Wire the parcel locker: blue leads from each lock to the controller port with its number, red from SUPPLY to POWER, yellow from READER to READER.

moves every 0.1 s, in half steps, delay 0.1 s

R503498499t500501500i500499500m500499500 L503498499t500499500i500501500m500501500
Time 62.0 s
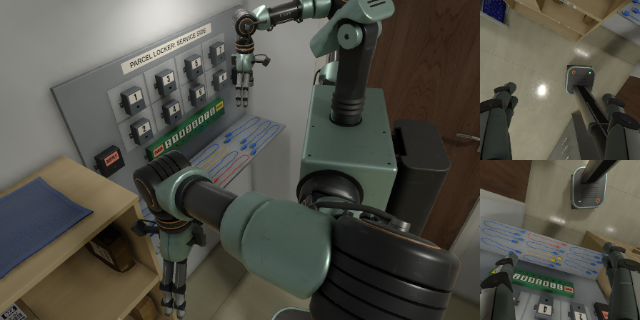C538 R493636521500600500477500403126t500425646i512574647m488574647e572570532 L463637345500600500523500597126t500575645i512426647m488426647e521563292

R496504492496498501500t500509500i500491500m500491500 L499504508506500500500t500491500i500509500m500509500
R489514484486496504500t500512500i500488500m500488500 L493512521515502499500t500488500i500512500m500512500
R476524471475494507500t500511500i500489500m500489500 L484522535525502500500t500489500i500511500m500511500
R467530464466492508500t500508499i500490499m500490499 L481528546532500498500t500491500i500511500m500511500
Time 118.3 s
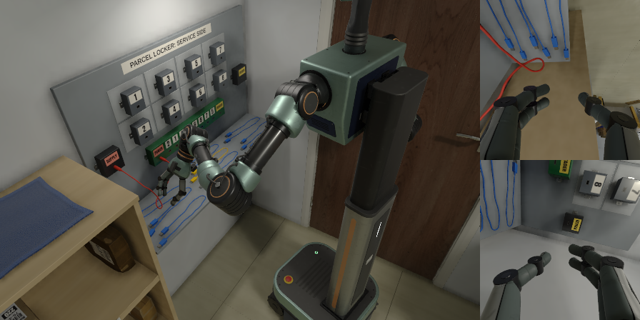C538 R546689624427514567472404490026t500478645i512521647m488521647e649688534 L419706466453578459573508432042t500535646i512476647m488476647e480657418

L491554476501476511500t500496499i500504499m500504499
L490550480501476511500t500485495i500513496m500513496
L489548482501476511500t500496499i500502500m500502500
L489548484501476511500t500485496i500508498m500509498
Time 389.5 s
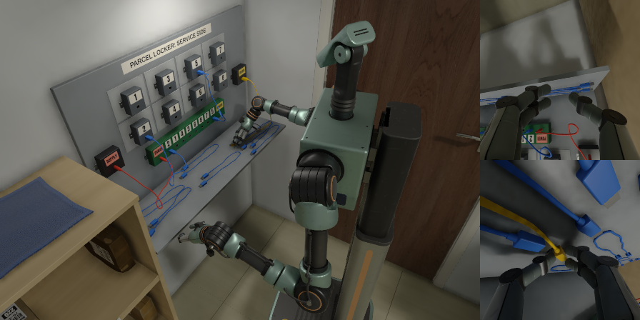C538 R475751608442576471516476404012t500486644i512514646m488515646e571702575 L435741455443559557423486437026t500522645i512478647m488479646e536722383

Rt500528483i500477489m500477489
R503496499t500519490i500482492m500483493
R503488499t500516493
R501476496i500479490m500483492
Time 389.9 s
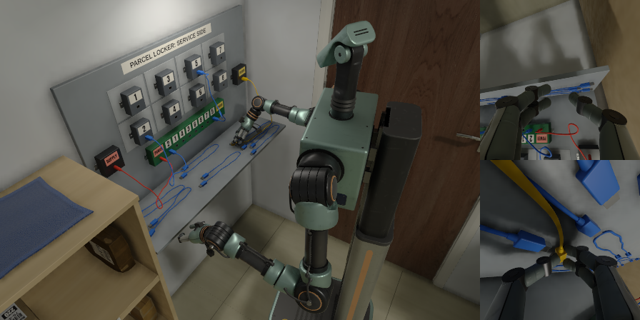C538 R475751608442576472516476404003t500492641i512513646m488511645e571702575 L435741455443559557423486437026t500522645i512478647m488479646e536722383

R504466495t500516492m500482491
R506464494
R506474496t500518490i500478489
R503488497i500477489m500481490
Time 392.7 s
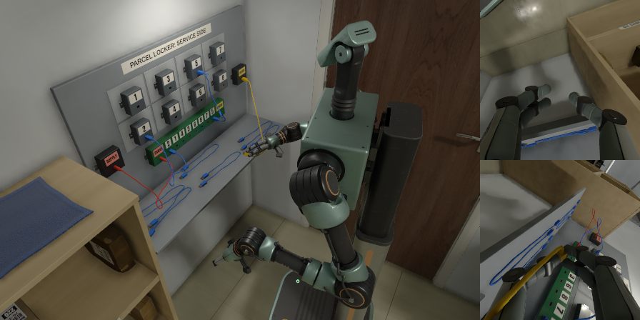C538 R494734561410519462507418443002t500493641i512513646m488511646e619693569 L466759438452582531424480438026t500522645i512478647m488479646e564715382

R495474465463512511500
R495472463460512512500
R492468461459514516500
R490464461458514518500
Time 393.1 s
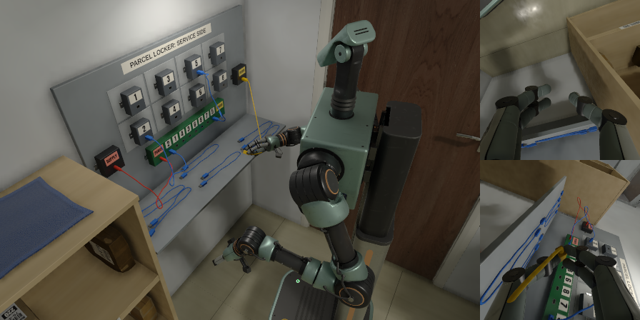C538 R493728557407506463509408463002t500493641i512512646m488511646e620696564 L465759438453582531424480438026t500522645i512478647m488479646e563715382

R487460462459514522500
R486458466461514523500t500522486i500471485m500487493
R488464473466512520500
R490472486476508515500
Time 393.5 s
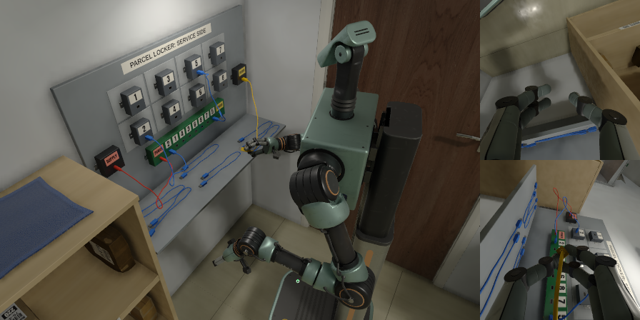C538 R490720551406486469520403485000t500496640i512514647m488500640e619704554 L466759437453582532424480438026t500522645i512478647m488479646e563715382

R495486496487506508500
hold
R500498500
hold
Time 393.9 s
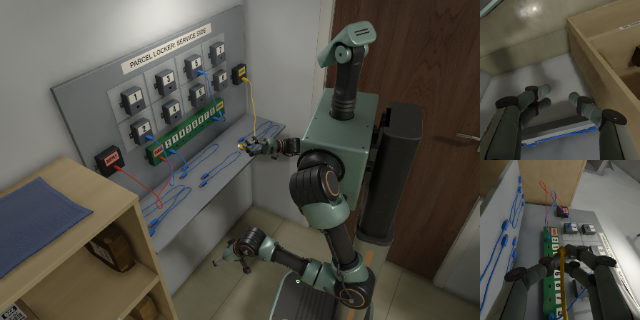C538 R489717551406479474524403493000t500496640i512514647m488500641e618708548 L466759437452582532424480438026t500522645i512478647m488479646e564715382

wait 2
L501500498
R498500499 L501502498
hold
R499500497500498500500
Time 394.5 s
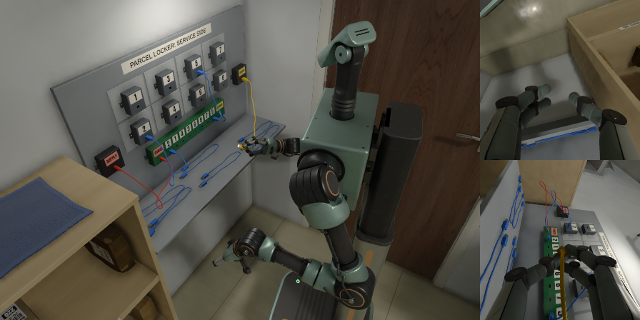C538 R489718551406479474524403493000t500496640i512514647m488500641e618709548 L466759437453582532424480438026t500522645i512478647m488479646e564715382

R501498498
L500498500
hold
hold
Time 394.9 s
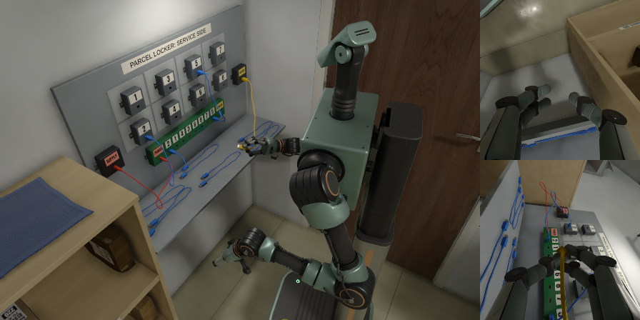C538 R488717551406479473524403493000t500496640i512514647m488500641e617709548 L465759437453582532424480438026t500522645i512478647m488479646e564715382

B501497495
B503487481
B505474462
B507463447
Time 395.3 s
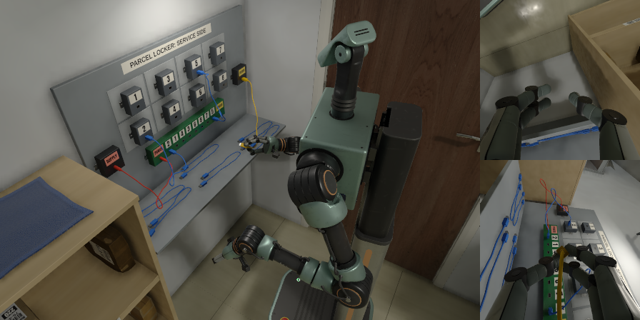C538 R492717555405479476524403491000t500496640i512514647m488500641e619709549 L465760443454582534422480440026t500522645i512478647m488479646e562715384

B508458441
B507461445
B505472460
B503487479
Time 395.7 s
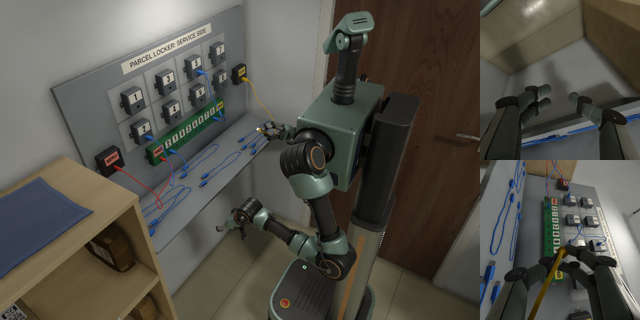C538 R513718585403479491522403489000t500496640i512514647m488500641e637709556 L469759478459582539414480453026t500522645i512478647m488479646e555715402

hold
hold
hold
hold
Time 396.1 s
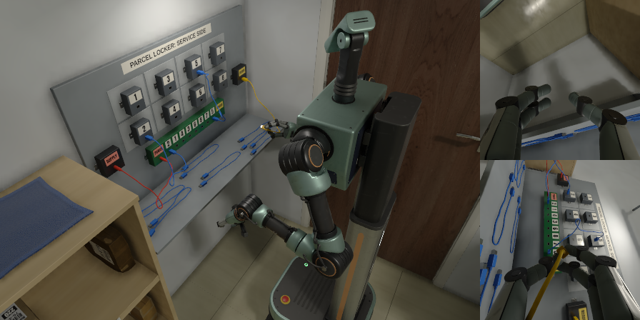C538 R515717586403479493522403488000t500496640i512514647m488500641e641709557 L469760480460582541413480455026t500522645i512478647m488479646e553715405

hold
hold
hold
hold
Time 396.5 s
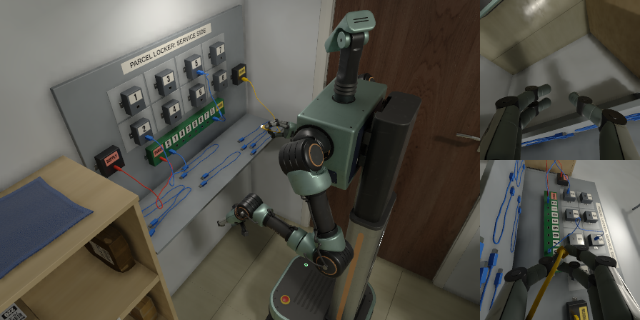C538 R515718587403479493522403488000t500496640i512514647m488500641e641709557 L469759481460582541413480455026t500522645i512478647m488479646e553715406

hold
hold
R499498502492496504500
R492498504485494508500
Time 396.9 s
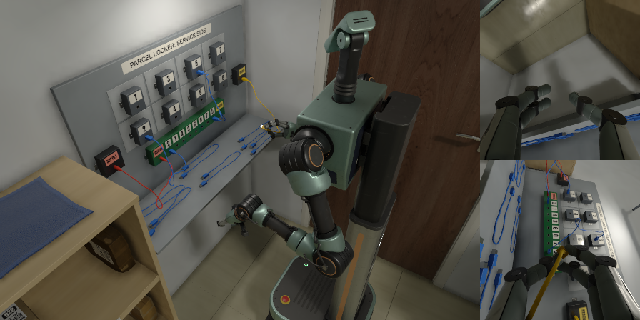C538 R515717586403478493522403488000t500496640i512514647m488500641e641709557 L469759480460582541413480455026t500522645i512478647m488479646e553715406

R477500512476498509500
R462500521470500509500
R442496536468496508500
R428496548468490507500
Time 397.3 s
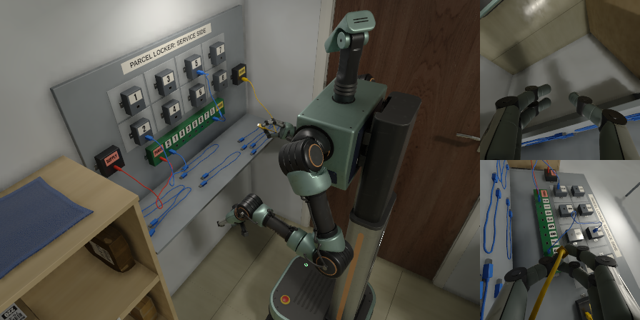C538 R510717590405471496529405506000t500496640i512514647m488500641e634714554 L469759480460582541413480455026t500522645i512478647m488479646e553715406

R419496556472484503500
R415498561476480503500
R415498561483484501500
R416498557487488500500
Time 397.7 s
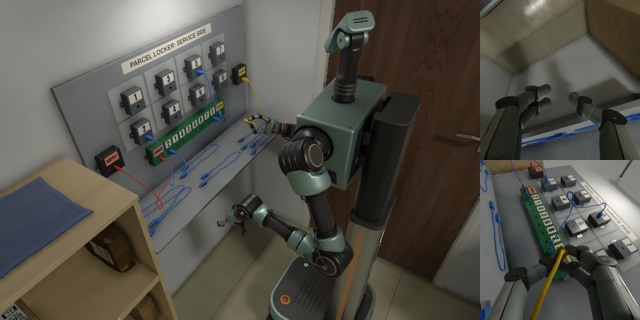C538 R493717602407466490531409528000t500496640i512514647m488500641e613720559 L469759480460582541413480455026t500522645i512478647m488479646e553715406

R424498551
R433496543496496499500
R452498531
R466496520
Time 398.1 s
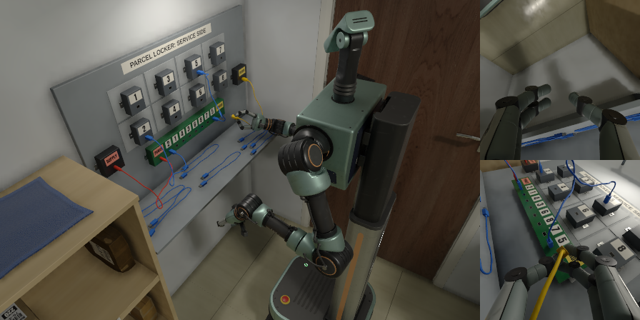C538 R478717612407465487529410533000t500496640i512514647m488500641e592719567 L469760480460582541413480455026t500522645i512478647m488479646e553715406

R477496513
R479496512
R482496509
R487498506
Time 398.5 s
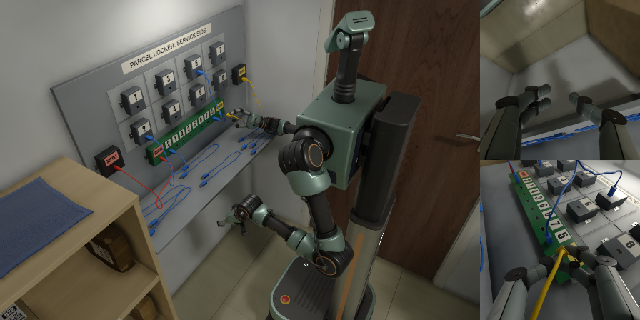C538 R472717615407466487529410533000t500496640i512514647m488500641e584717570 L469759480460582541413480455026t500522645i512478647m488479646e554715406

hold
R500498500
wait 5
R503496499
R504496499
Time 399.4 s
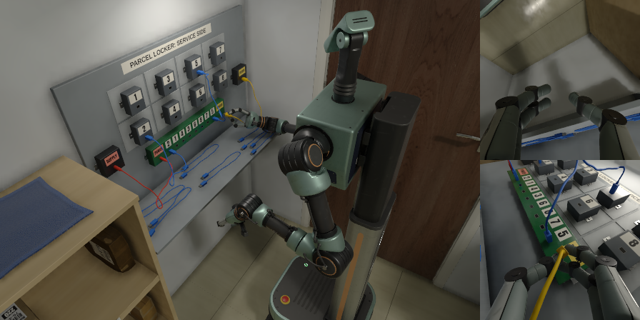C538 R471717616407466488529410533000t500496640i512514647m488500641e582716571 L469759480460582541413480455026t500522645i512478647m488479646e554715406

hold
hold
R501498498
R501498498498500499500
R496498501490508499500
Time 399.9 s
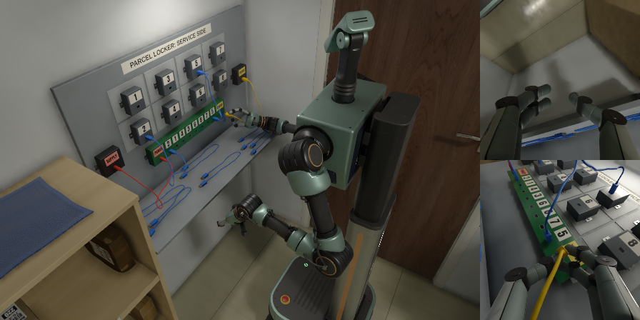C538 R471716616407466488529410534000t500496640i512514647m488500641e582716571 L469759480460582541413480455026t500522645i512478647m488479646e553715406

R491500503482516498500
R486500504475520498500
R484500503475520498500
R486500504475522498500
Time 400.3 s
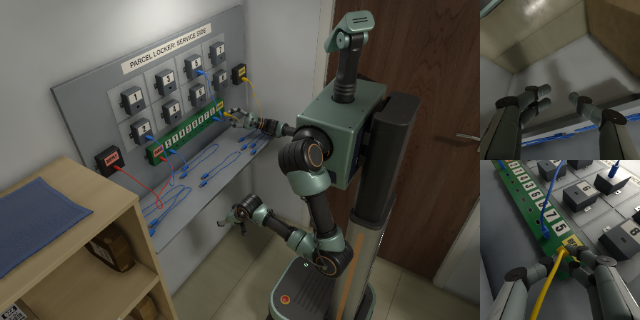C538 R469717617406466502531415542000t500496640i512514647m488500641e583718567 L469759480460582541413480455026t500522645i512478647m488479646e554715406

R486500504477520499500
R493500502484514499500
hold
R502498501
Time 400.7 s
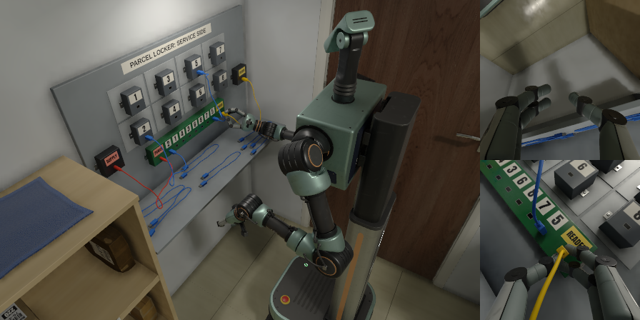C538 R466717618407469517536421549000t500496640i512514647m488500641e583720561 L469760480460582541413480455026t500522645i512478647m488479646e554715406

hold
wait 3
R501498498
R499498497
R496498499
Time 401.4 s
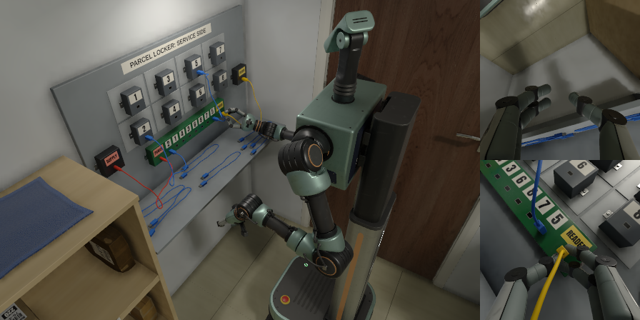C538 R466717619407469518536421549000t500496640i512514647m488500641e583721561 L469759480460582541413480455026t500522645i512478647m488479646e554715406

R496496501
R495496503
R495496503
R495496503
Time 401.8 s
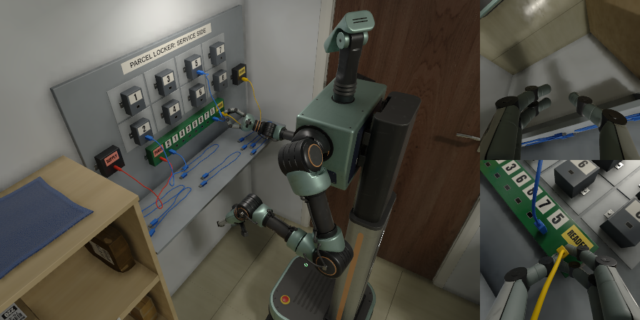C538 R466717619407469517536421549000t500496640i512514647m488500641e582720561 L469759480460582541413480455026t500522645i512478647m488479646e554715406

R492496504
hold
R492496504
hold
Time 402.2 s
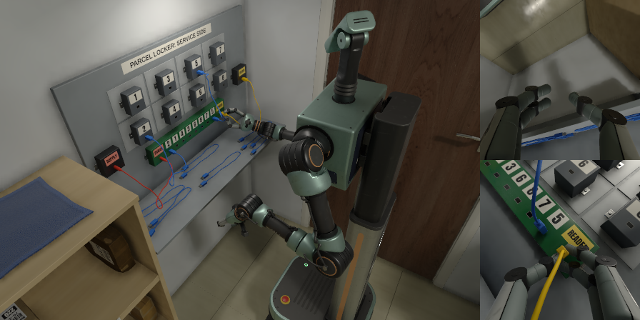C538 R465717619407468517536421549000t500496640i512514647m488500641e581720561 L469759480460582541413480455026t500522645i512478647m488479646e553715406

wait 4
R497496501
R499496502
R501496503
R501498503
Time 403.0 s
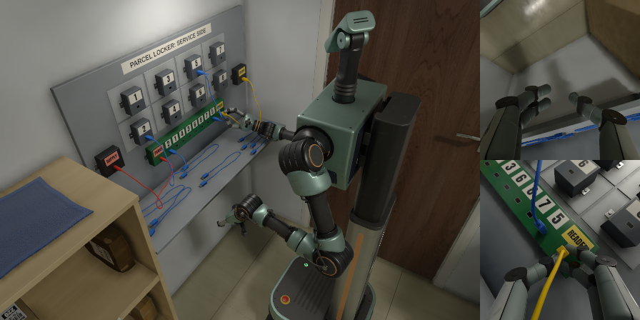C538 R465717619407468517536421549000t500496640i512514647m488500641e581720561 L469759480460582541413480455026t500522645i512478647m488479646e553715406

R499498502
R497498503
R494496504
hold
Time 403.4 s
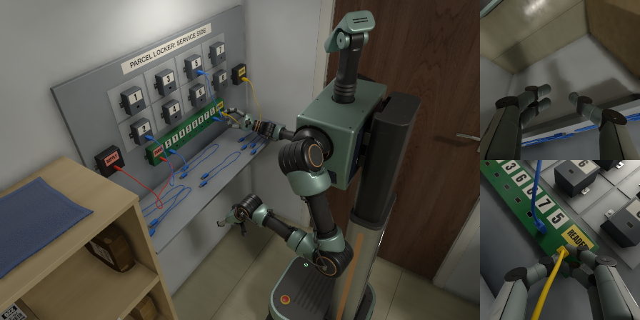C538 R465717619407468517536421549000t500496640i512514647m488500641e581720561 L469759480460582541413480455026t500522645i512478647m488479646e553715406

R494498504
hold
R494496504
hold
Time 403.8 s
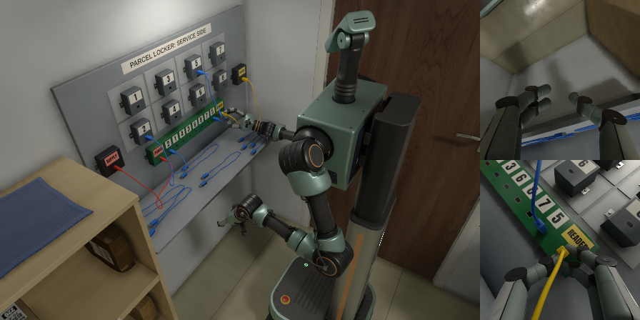C538 R465718619407468517536421549000t500496640i512514647m488500641e581720561 L469759480460582541413480455026t500522645i512478647m488479646e553715406

hold
hold
hold
R492498506
R489498507
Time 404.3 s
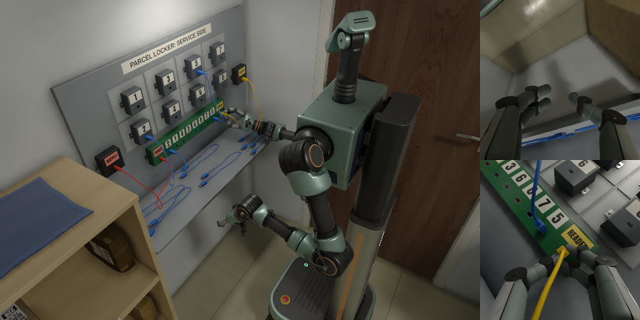C538 R465717619407468517536421549000t500496640i512514647m488500641e581720561 L469759480460582541413480455026t500522645i512478647m488479646e553715406

hold
R487496508
R487498508
R487498508
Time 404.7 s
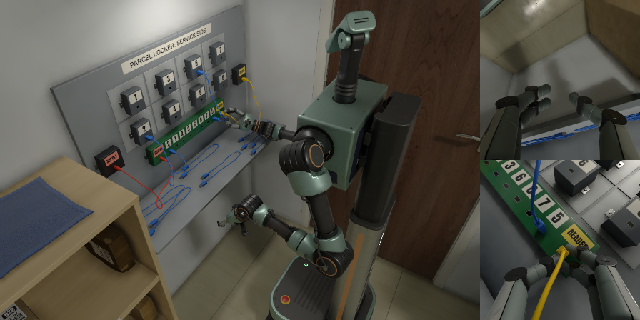C538 R465718620407468517536421549000t500497639i512515647m488500641e580720562 L469759480460582541413480455026t500522645i512478647m488479646e553715406

hold
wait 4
R487496508
R484496510
R482496509
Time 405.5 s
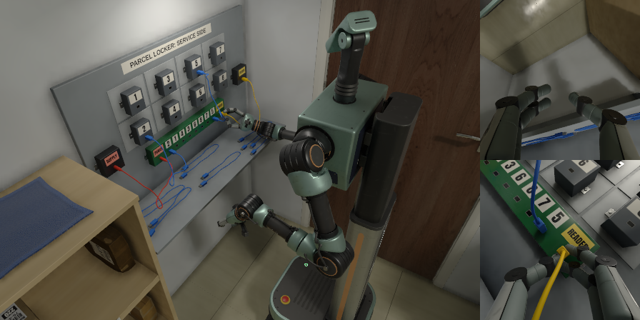C538 R465718620407468517536421549000t500497639i512515647m488500641e580719562 L469759480460582541413480455026t500522645i512478647m488479646e553715406

R482496511
hold
R482496511
hold
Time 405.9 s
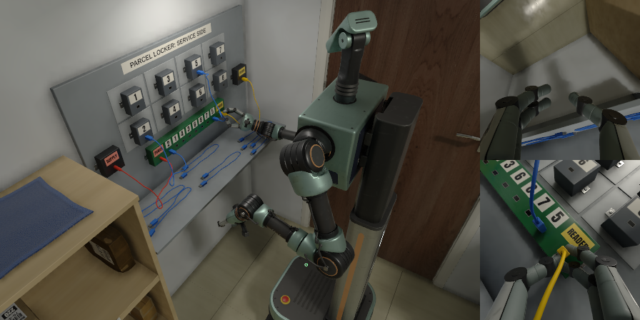C538 R464717620407468517536421549000t500497639i512515647m488500641e579719563 L469759480460582541413480455026t500522645i512478647m488479646e553715406

hold
hold
hold
R496496505t500517490i500476489m500490495
R503494505500500500500t500506497i500491497m500496498
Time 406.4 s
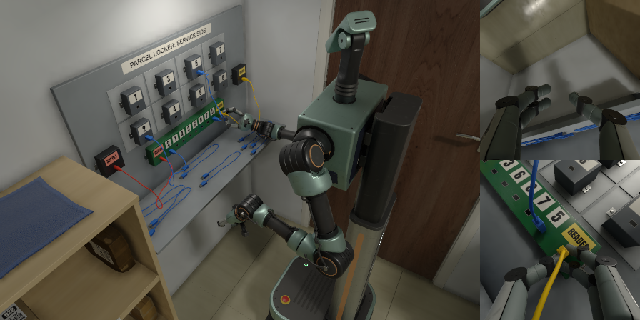C538 R464717620407468517536421549000t500497639i512515647m488500641e578719563 L469759480460582541413480455026t500522645i512478647m488479646e553715406

R503494503t500499500i500501500m500501500
R504494501t500498500i500502500m500502500
R506496500t500498500i500503500m500503500
R509496497t500497500i500504500m500504500
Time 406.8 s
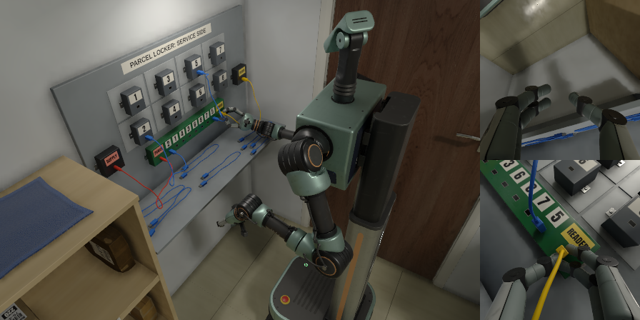C538 R464717620407468517536421549000t500494640i512517648m488502641e580719562 L469760480460582541413480455026t500522645i512478647m488479646e553715406

R517498493t500483503i500512499m500518503
R524500491t500469504i500518499m500526505
R532504492t500469504i500517499m500529504
R536504493t500482503m500521503
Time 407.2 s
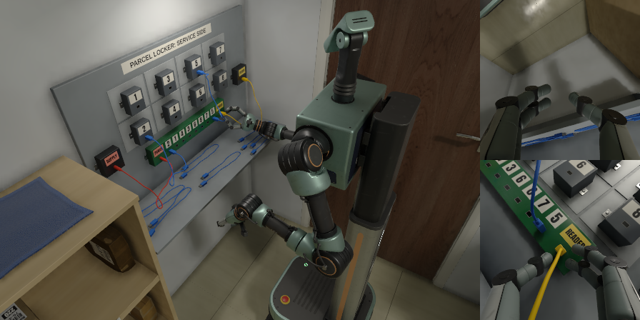C538 R468717619407468517536421549034t500474644i512529647m488520645e583720561 L469759480460582541413480455026t500522645i512478647m488479646e553715406

R545508491t500494501
R552508490m500506501
R561508488m500503500
R563506487
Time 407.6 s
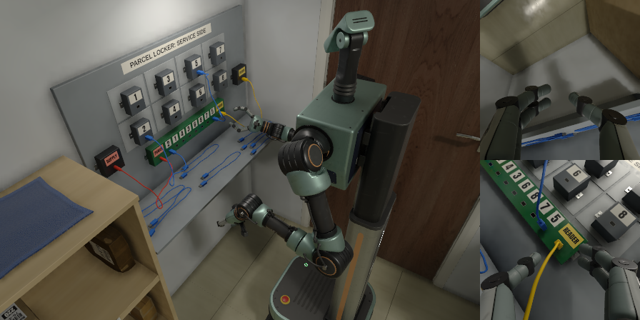C538 R477719618407468517536421549057t500462645i512537647m488536647e592722560 L469760480460582541413480455026t500522645i512478647m488479646e553715406

R568504484
R569500482
R562496482
R552492483
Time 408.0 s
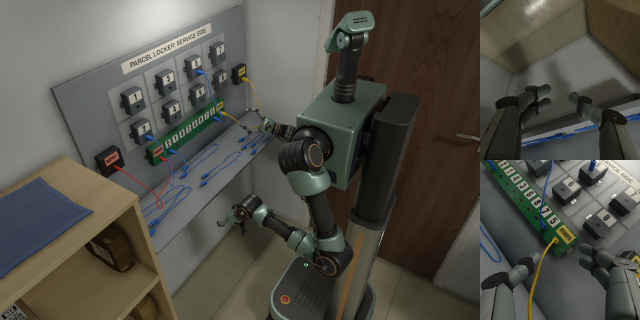C538 R491720615407469517536421549058t500462645i512537647m488537647e606722558 L469759480460582541413480455026t500522645i512478647m488479646e553715406

R532492487
hold
hold
hold
